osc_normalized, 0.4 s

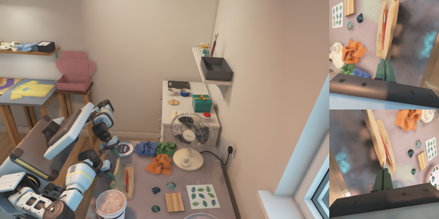R 520 -69 106, 50 18 -85, 86 0 51, 2. L 517 105 106, 50 -17 -85, -86 0 -51, 2. Base. Camera 786 -988 1129, 0 86 -52, 100 3 6

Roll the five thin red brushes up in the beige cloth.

[-0.194, 0.005, -0.206, -0.004, 0.280, -0.001, 0.94, -0.192, 0.000, -0.197, -0.010, 0.271, 0.001, 0.94, 0.000, 0.000, 0.000]
